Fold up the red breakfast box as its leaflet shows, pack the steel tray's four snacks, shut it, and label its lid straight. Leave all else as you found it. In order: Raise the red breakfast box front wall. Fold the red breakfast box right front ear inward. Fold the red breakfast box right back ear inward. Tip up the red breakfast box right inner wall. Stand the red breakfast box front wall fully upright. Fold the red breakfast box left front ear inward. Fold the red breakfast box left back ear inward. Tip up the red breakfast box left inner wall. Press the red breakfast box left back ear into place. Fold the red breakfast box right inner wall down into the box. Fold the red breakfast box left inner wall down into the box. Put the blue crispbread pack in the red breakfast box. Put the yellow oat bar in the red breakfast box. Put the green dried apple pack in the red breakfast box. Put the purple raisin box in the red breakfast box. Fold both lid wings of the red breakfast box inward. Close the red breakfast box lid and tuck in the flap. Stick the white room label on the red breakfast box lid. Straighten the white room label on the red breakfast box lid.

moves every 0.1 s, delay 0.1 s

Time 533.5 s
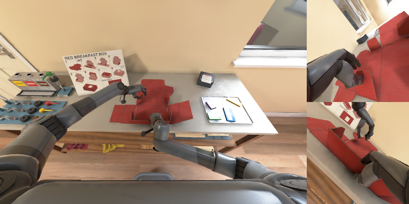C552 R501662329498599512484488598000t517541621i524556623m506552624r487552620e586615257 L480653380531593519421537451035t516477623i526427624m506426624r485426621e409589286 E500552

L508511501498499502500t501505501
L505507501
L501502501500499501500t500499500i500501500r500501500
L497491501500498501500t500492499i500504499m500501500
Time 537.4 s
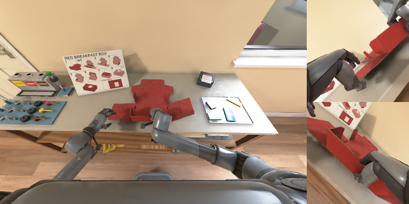C552 R502652329498600502484498599000t517540622i524555623m506552624r487552620e586613261 L435652330524576560471565429058t516491623i527416625m506416625r484415621e402602203 E500552

L501510518
L501503520
L501500520500500500500
R500501500 L500499518
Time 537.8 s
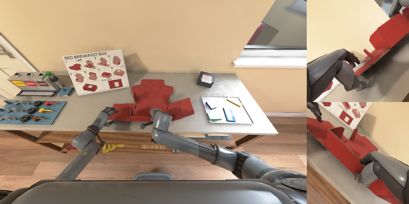C552 R502652329498600502484498599000t517540622i524555623m506552624r487552620e586613261 L436656338525574562472567431059t516491623i527415625m506415625r484415621e405607210 E500552

R500507499502500500500 L500500510
R500515497504500500500 L500498503
R500521496505500500500 L500488500503500499500
R500524497505500500500 L501476500504501498500t501500500
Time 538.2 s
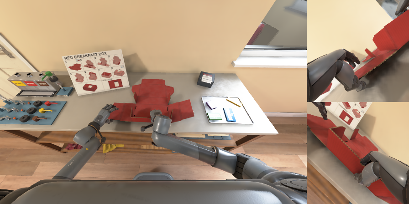C552 R502657329498600506484494599000t517540622i524555623m506552624r487552620e587613259 L436655342525574562472567431060t516491623i527415625m506415625r484415621e404608214 E500552

R500520498504500500500 L509467501503503499500
R500514498 L517463503500506501500
R501509499 L525462505496507502500
L531466506493507503500
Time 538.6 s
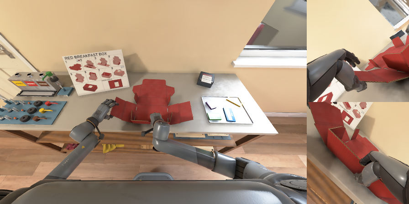C552 R501662329498599512485488598000t517540622i524555623m506552623r487552620e586615256 L441641343529573562469569435061t517493623i527415625m506415625r484415621e400605214 E500552

L536471507490506505500
L540476507488505507500i500501500m500501500r500501500
L540476508487504507500t500493500i500502500m500502500r500505500
L536474508487505507500t500485500i500506500m500504500e484481549
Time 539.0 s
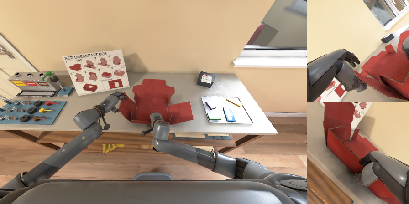C552 R501662329498599512484488598000t517540622i524555623m506552623r487552620e586615256 L456629345527583548458555428061t517493623i527416625m506416625r484415621e391598225 E500552

L525473509490507506500t502473497i499513499m500507499r500503500e482470548
L515475510493510505500t502470494i499517497m500510498r500502500e480458544
R501509499498500499500 L507485514494514505500t502475493i499516497m500511498e482451543
L503498518495517505500t499515502i500495501m500500501r500503500e488449543
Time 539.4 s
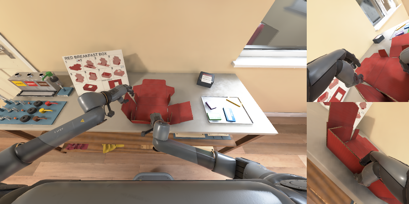C552 R501662329498599512484488598000t517540622i524555623m506552623r487552620e586615256 L466619348524591533445541427021t518465620i526431623m506424623r484420621e383586245 E500552

L500509521495518505500t498523505e496452543
L497515522496517505500t499519505i501492502m500498502r500505500
L497517523496517505500t500507501i500498500m500499500r500502500
L498517522495517505500t500501500i500501500m500502500r500502500
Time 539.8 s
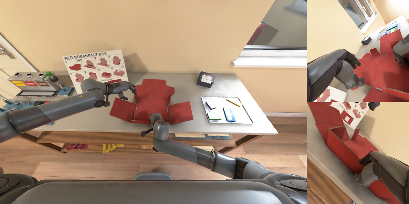C552 R501662329498599512484488598000t517540622i524555623m506552623r487552620e586615256 L466623354523595522427532440041t517481624i526424625m506423625r485423621e381567263 E500552

L500516521495518505500t500499500r500501500
L500517520496518505500t500498500i500502500m500502500r500502500
L500518520496518505500t500494499i500503499
L500518520496518506500t500498500i500503500m500502500r500502500
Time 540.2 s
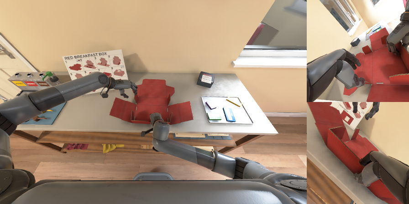C552 R501662329498599512484488598000t517540622i524555623m506552623r487552620e586615256 L465631364519598509410521462038t517480624i526426625m506426625r485425621e388566278 E500552

L500518521496518506500t500495499i500503499r500502500
L500519520496517506500t501489498i499507499m500504499r500503500
L499517518496515505500t500499500i500501500m500501500
L499514515497513505500t500492499i500505500m500503500
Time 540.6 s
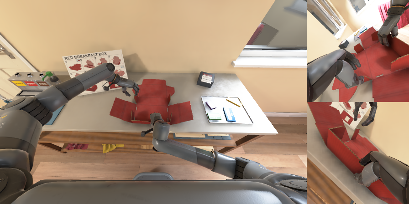C552 R501662329498599512484488598000t517540622i524555623m506552623r487552620e586615256 L465639372513599499402512487026t517472622i526431624m506428624r485428621e403573291 E500552

L499509509498507503500t499506501i500497501m500500501
L499504504
hold
hold
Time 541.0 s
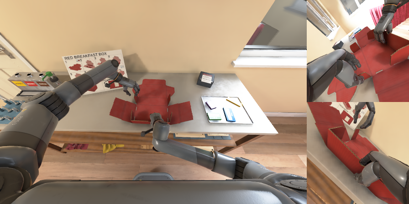C552 R501662329498599511484488598000t517540622i524555623m506552623r487552620e586615256 L464642375509599495401509495030t517476623i526430625m506429625r485429621e414573298 E500552

L499501501500500500500
hold
L501504502t500498500i500502500m500502499r500502500
R501511499 L502510503500501500500t501489499i499506499m500504499
R501512499 L504515503t500496501i500505500m500505500r500505500
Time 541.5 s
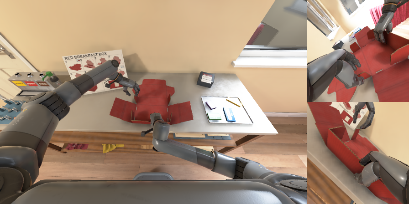C552 R501662329498599512484488598000t517540622i524555623m506552623r487552620e586615256 L465643375509599495401509496030t517476623i526430625m506430625r485430621e414574298 E500552

Rt505532482i499483492m500490495 L504517504500501500500t500497500m500501500
L503516504500501500500t501489497i499508498m500504499r500505500
L503513503500501500500t500498500i500503500m500504500
L503510503500501501500t500498500i500504500r500505500
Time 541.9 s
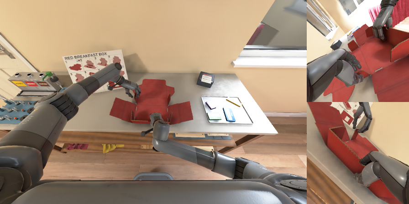C552 R501662329498599512484488598000t517541621i524556623m506553623r487552620e586615256 L466649376509599495400509498014t517467622i525438624m506434624r486435621e420576300 E500552

L502507502t499502502m500504501
L502505502500500502500t500499501i500504500m500505500r500505500
L501504502t500497500m500505500r500504500
L502503502500500502500t500495500i500504500m500506500r500505500
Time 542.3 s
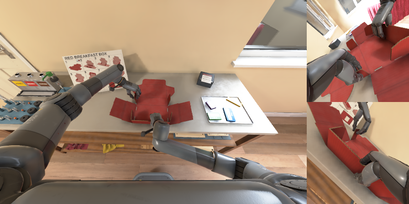C552 R501662329498599512484488598000t517541621i524556623m506553623r487552620e586615256 L467652376507600495400507498011t517467624i525440624m506440625r486440621e423577301 E500552

L502503502t500495500i500504500m500505500r500505500
L502502502t500496500i500504500m500505500r500505500
Li500504500m500505500r500505500
Lt500501500i500504500m500502500r500500499
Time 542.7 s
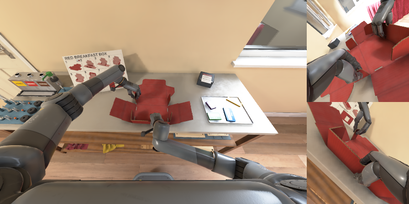C552 R501662329498599512484488598000t517541621i524556623m506553623r487552620e586615256 L468652376506600496400506498002t517464624i524445624m506445625r487445621e423577301 E500552

L500502501499500501500t501487496i500505498m500503498r500503499
L501503500500500502500t504471488i499512494m500507496r500504498
L504504498502500505500t506460478i499518490m500511494r500505498
L503505494505500505500i499518490m500511494r500506497e480498493
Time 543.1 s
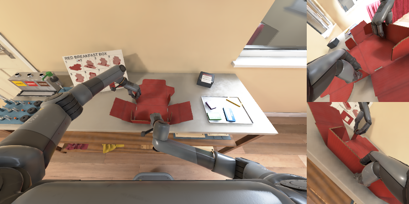C552 R501662329498599512484488598000t517541621i524556623m506553623r487552620e586615256 L468652376503600496400503498000t516461623i524448624m506446625r487445621e423577301 E500552

L501505488508500502500t507462479i498519490m500512493
L498505482509500500500t507463479m500513493
L497507480509500499500t508463479
L497509480509500499500
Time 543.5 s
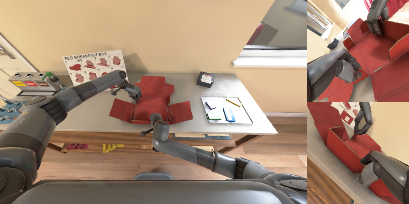C552 R501662329498599512484488598000t517541621i524556623m506553623r487552620e586615256 L469652372500600510400500499000t515460623i524448624m506447624r487445620e412576296 E500552

L498511480509500499500
L498514480509500499500
L497517479509500500500
L497521479508500500500t507463479m500512494r500504498
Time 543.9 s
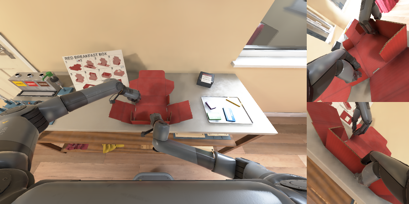C552 R501663329498599511484488598000t517541621i524556623m506553624r487552620e586615257 L469652366501596527400502499000t515460623i524447624m506447624r487446620e400576287 E500552

L497524480507500499500
L496527483507500499500
L495530485507500500500
R501509502 L495530489507500500500
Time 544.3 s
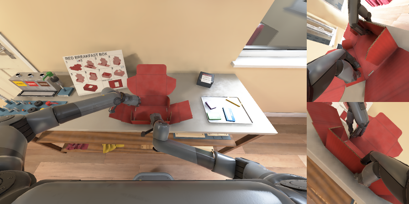C552 R501663330498599512484488598000t517541621i524556623m506553624r487552620e586615257 L469655361503591541400503500000t513458622i524446624m506446624r487446620e393578279 E500552

R501506503496500500500 L495529493507500500500
R501504504492500500500 L496526498508500500500
R501504506488500500500e498496513 L496523503508500499500
R501504506485500500500 L497519505507500499500
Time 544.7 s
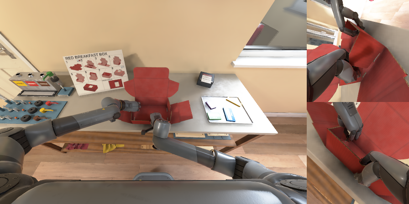C552 R501662330497600506484494599000t517541621i524556623m506554624r487552621e586615258 L469661357505583556400505501000t514457622i524444625m506445624r487446620e391583272 E500552

R502504505485500500500 L498515504506500500500t509466481r500503499
R502504503488500500500 L497512503506499500500
L497511503506499500500
L497511503506500500500
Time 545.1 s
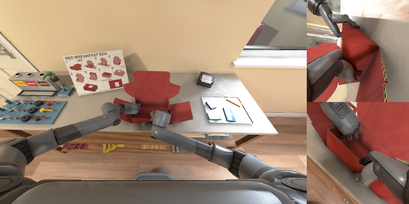C552 R501662331497599489484510598000t517541621i524556623m506554624r487552621e584613263 L470662357506575566400507502000t514457621i524444625m506445625r487445620e392590265 E500552

L497510503506500501500
L496511503505499501500
hold
hold
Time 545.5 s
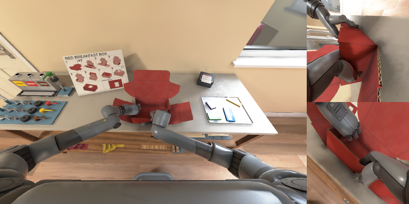C552 R501662330497599489484510598000t517541621i524556623m506554624r487552621e584613263 L470662357506570571400507502000t514457621i524444625m506445625r487444621e393594261 E500552

R502502500t503523489i499486494m500491496
R502499500t501508497i500495498m500497499
R502497500t500499500i500501500m500501500r500501500
R502493500500500499500i500499500m500500499
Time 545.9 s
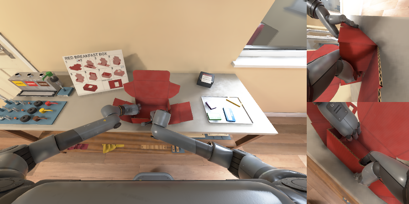C552 R501662330497599488484511598000t518541621i524558624m506555625r487552621e584613263 L470662356506571570400507502000t514457621i524444625m506445625r487444621e393594260 E500552

R502485500504501499500t500499500i500499500m500500499r500501500
R501477499508502499500
R500472498509502498500t500497500i500502499m500503500r500504500
R500469499508502498500t499495500i500503499m500506500r499506500e504498502
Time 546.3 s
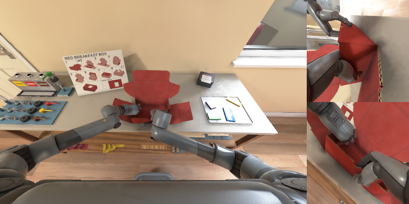C552 R502654329498600497487503599002t517539622i525559624m506556624r487553621e585613262 L469662357506571570400507502000t514457621i524444625m506445625r487445620e393594261 E500552

R501467500505501499500t499489501i501511500m500512500r499512500
R505468502503498500500t500489502i501511501
R516475504504494501500i501507501r499510500
R526484506506489502500t500496501i500500501m500501500r500504500
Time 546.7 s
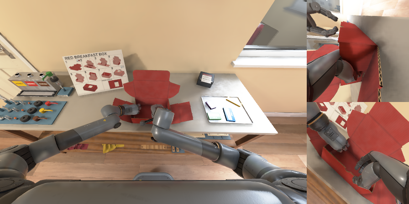C552 R504640329499600505485495599023t517529623i526569624m506567624r486564621e587612263 L470662357506571570400507502000t514457621i524444625m506445625r487445621e393594261 E500552

R535490507507486503500i500497500
R540492508508485504500i500498500m500498500
R540493508508484504500i500498500m500499500e549462473
R540493508509484504500t500501500i500498500m500499500r500499500e546455474
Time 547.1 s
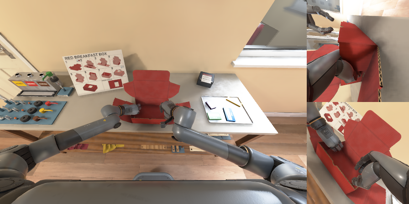C552 R519634332492598516466482592025t517526623i525568625m506567624r486567621e605603255 L470662357506571570400507502000t514457621i524444625m506445625r487445621e393594261 E500552

R539493508509485504500t500505499
R540494508508484504500t500502500i500498500m500498500
R541497508508484505500t500505499i500497499r500498500
R544501508508485506500t501512497i499492498m500496499r500497500
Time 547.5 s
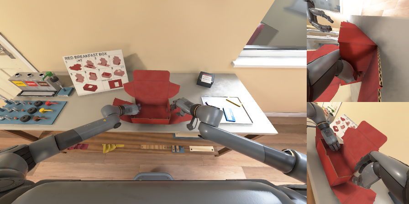C552 R537631335481595526447468578020t517529623i525566625m506566624r486566621e622582245 L470662357506571570400507502000t514457621i524444625m506445625r487445621e393594261 E500552

R545508507508485507500t500501500i500499500m500499500
R548513507508485508500t501508498i500495499m500497499r500497500
R550518506508485509500t499495502i500502501m500499501r500499500
R550520506508486509500t500502500i500498500m500499500r500498500
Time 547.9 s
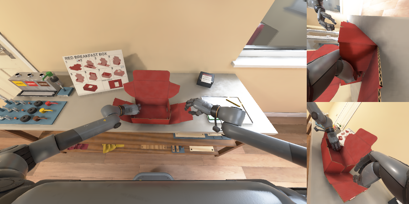C552 R557634337465588531435453560009t517536622i525561624m506563624r486563621e628565240 L470662357506571570400507502000t514457621i524444625m506445625r487445621e393594261 E500552

R543524506507487509500t501512496i499493498m500496499
R533528505506489509500t500500501i500501500m500499500
R519532504505492509500t501508498i500496499m500497499
R507535504505496509500t501508497i500496499m500497499
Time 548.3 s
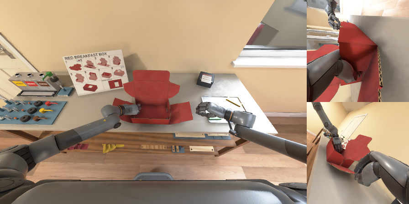C552 R573645338448579533433439542003t517540621i525558623m506561624r486562620e627568245 L470662357506571570400507502000t514457621i524444625m506445625r487445621e393594261 E500552

R498532504505498508500t501506497i500496499m500498499
R492526505504498506500t499493502i500504501m500502501r500502500
R484514505502499504500t499486504i501507502m500505502
R477503505501500503500t499486504i501507502m500505502r500502500
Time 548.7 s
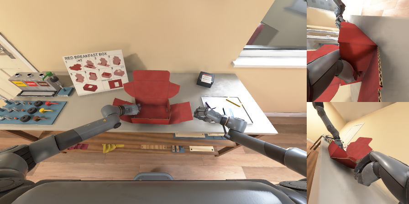C552 R572656339438570536439429535001t517541621i525558623m506560623r486562620e621583250 L470662357506571570400507502000t514457621i524444625m506445625r487445621e393594261 E500552

R478492503501500501500t500488502i501507501m500506501r500504500
R483485503500499500500t500496500i500503500m500502500r500501500
R486483503499498499500t500494500i501507500m500506500r500505500
R486483503499498499500t500499500i500502500m500501500r500501500
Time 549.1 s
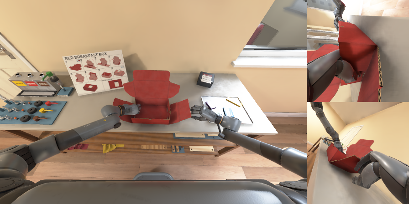C552 R563652340437569536440427534020t517529624i525565624m506565625r486565621e620585250 L470662357506571570400507502000t514457621i524444625m506445625r487445621e393594261 E500552

R485483503499498499500t500493500i501506500m500506500r499506500
R483485504499498498500t500498500i500501500m500502500r500502500
R481487504499497497500t500493500i501508500m500507500r499507500
R480488504498497497500t500498500i500503500m500501500r500502500
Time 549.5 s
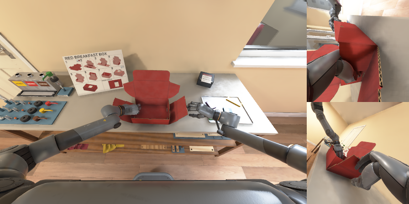C552 R557645340437571533437429533029t517524624i526570625m506570625r485570621e622580250 L470662357506571570400507502000t514457621i524444625m506445625r487445621e393594261 E500552

R480490504498497497500t500493500i501509500m500506500r499506500
R483493504498498497500i501508500r500505500
R489496503
Ri500505500
